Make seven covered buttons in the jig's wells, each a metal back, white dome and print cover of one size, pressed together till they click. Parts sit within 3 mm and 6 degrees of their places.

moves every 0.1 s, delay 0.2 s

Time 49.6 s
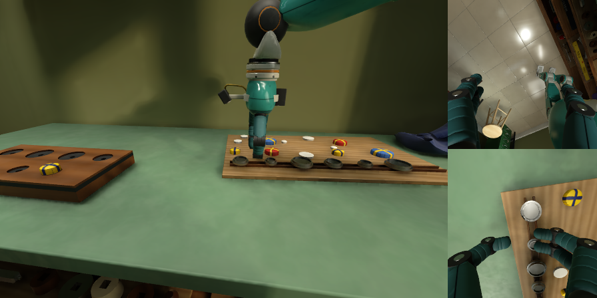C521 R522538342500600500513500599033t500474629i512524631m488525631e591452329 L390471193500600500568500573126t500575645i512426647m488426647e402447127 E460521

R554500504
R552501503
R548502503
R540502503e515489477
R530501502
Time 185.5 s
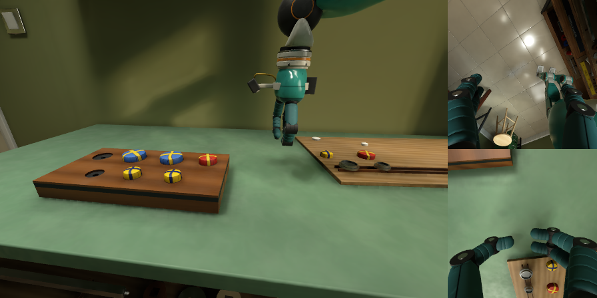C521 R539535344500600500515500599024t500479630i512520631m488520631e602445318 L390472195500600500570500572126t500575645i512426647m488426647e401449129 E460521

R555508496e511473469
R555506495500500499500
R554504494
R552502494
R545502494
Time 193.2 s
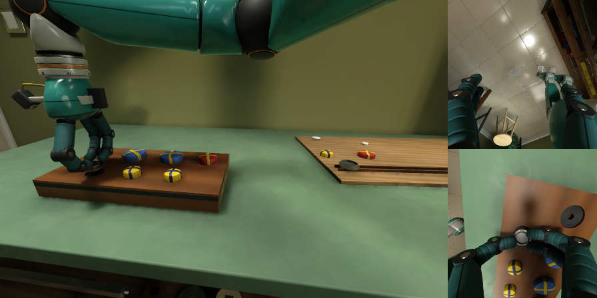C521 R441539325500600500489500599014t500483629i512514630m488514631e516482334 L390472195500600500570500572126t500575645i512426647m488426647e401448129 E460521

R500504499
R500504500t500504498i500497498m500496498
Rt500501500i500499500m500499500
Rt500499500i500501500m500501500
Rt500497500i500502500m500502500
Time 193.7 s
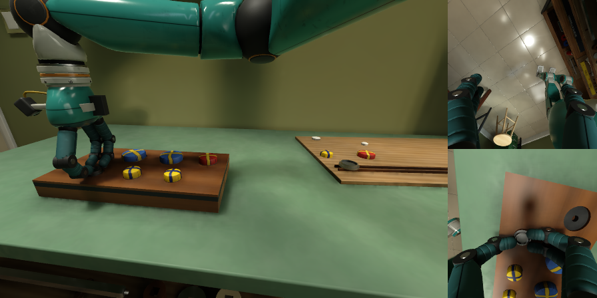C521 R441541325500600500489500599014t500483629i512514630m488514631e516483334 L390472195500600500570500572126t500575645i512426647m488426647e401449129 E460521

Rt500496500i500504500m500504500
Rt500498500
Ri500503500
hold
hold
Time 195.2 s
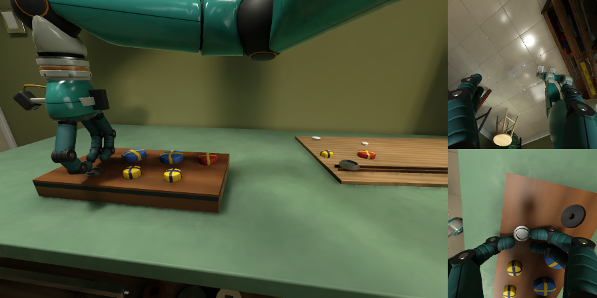C521 R443537326500600500489500599018t500482629i512517630m488517630e518481335 L390472195500600500570500572126t500575645i512426647m488426647e401448129 E460521

R546493516500502499500i500499500
R551496518500502499500i500499500m500499500
R553499518500502500500t500499500i500500501m500500501
R554500517500502500500t500500501i500499500
R554500518499502499500e554488502
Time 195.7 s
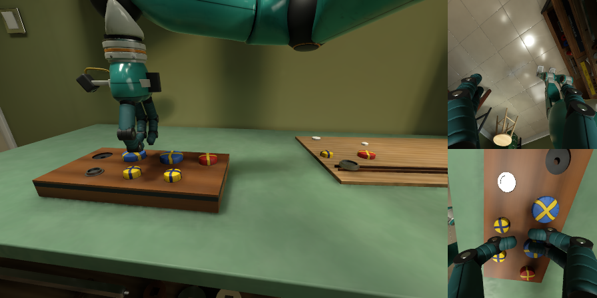C521 R468532334499600500492499600016t500483629i512516631m488516630e542477341 L390472195500600500570500572126t500575645i512426647m488426647e401448129 E460521

R553500518499503499500t500501500
R552500518500503499500
R552499518500503500500m500499499
R553500518500503500500
R553500518500503500500
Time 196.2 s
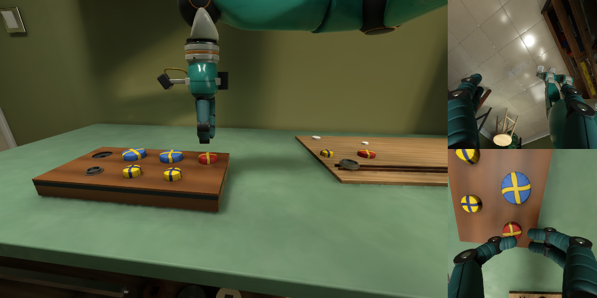C521 R497532343500600500497500600015t500483630i512515631m488516631e572470339 L390471195500600500570500572126t500575645i512426647m488426647e401448130 E460521

R553500519500503500500
R553501518500503499500
R553502518500503499500
R553505518500503500500
R553508518500503500500
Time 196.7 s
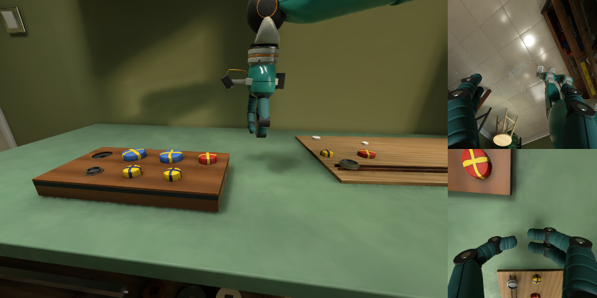C521 R525532353500600500502500600015t500483629i512515631m488515630e594456327 L390471195500600500570500572126t500575645i512426647m488426647e401448130 E460521

R553509518500503500500
R552509518500503500500
R553507518
R553506518500502499500
R553503518500503499500
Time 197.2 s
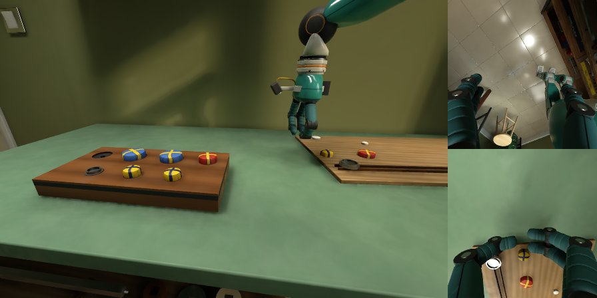C521 R554537362500600500508500600015t500483629i512515631m488515630e602443316 L390471195500600500570500572126t500575645i512426647m488426647e401448130 E460521

R553501517500503500500
R553500517500502500500
R553501518500502500500
R552502518500502500500
R550502517
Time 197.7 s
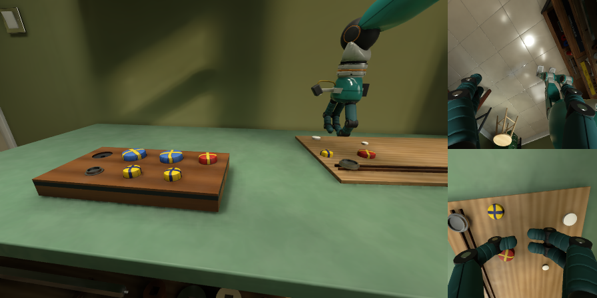C521 R583538372500600500513500599015t500483629i512515631m488515630e604439312 L390471195500600500570500572126t500575645i512426647m488426647e401448130 E460521

R544503514500501499500
R535504511
R525504508
R516503506
R507502503
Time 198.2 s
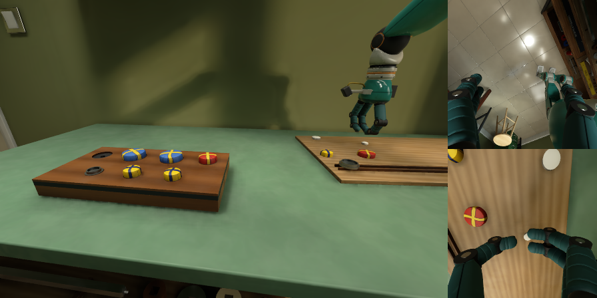C521 R605540379500600499514500599015t500483629i512515631m488515630e604443314 L390471195500600500570500572126t500575645i512426647m488426647e401448130 E460521

hold
hold
hold
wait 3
R501506500
R502513500
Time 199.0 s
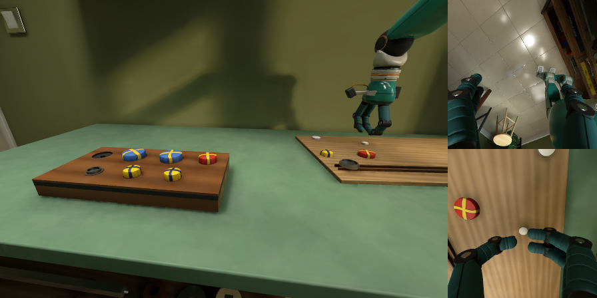C521 R606540380500600500514500599015t500483629i512515631m488515630e604444315 L390471195500600500570500572126t500575645i512426647m488426647e401448130 E460521

R501516501
R500515501
R500512500
R500508500t500504500i500496500m500496500
R500504500t500505500i500495500m500495500
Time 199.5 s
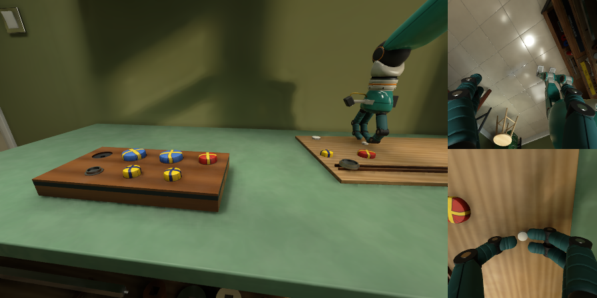C521 R607547380500600500514500599015t500483629i512515631m488515630e604448317 L390471195500600500570500572126t500575645i512426647m488426647e401448130 E460521

R500502500i500495500
Rt500504500i500495500m500495500
Rt500499500i500500499m500495500
Ri500500499m500495500
Rm500494499
R500500500m500497499
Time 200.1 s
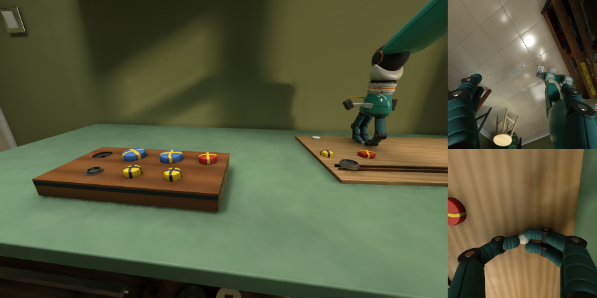C521 R607548380501600500514500599007t500487630i512511631m488511631e604448317 L390471195500600500570500572126t500575645i512426647m488426647e401448130 E460521

R500495500t500503499i500498500
R499489499t500504498i500497499m500498498
R492481497t500505498m500498498
R482478494m500497498
R468481489i500496498
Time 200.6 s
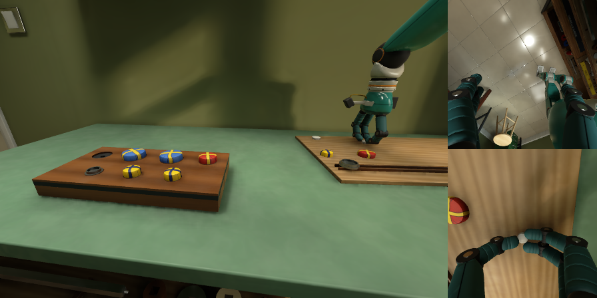C521 R607545379501600500514500599006t500486630i512511631m488508631e604445316 L390471195500600500570500572126t500575645i512426647m488426647e401448130 E460521

R456488484e503487491
R450495482
R448499483500501501500
R448501482
R448500482
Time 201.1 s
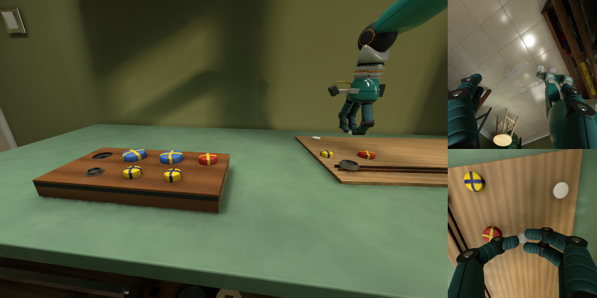C521 R585538372501600500514500599006t500487630i512511631m488508631e605439312 L390472195500600500570500572126t500575645i512426647m488426647e401448129 E460521

R448499481
R448498482
R448496482
R447494482
R448492482
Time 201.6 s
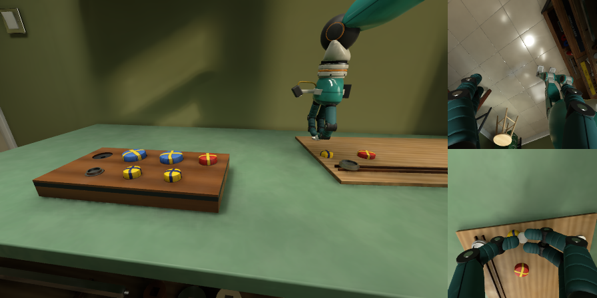C521 R557538362500600500515500599006t500487630i512511631m488508631e602443316 L390472195500600500570500572126t500575645i512426647m488426647e401448129 E460521

R448491482
R448491482
R448493482e477526523
R448496481e471526524
R448498481
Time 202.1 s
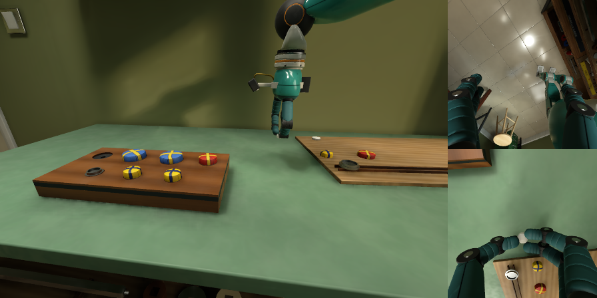C521 R529533353500600500515500599006t500487630i512511631m488508631e594456327 L390472195500600500570500572126t500575645i512426647m488426647e401448129 E460521

R447500482
R447500482
R448501481
R448501481
R447500481e448515510
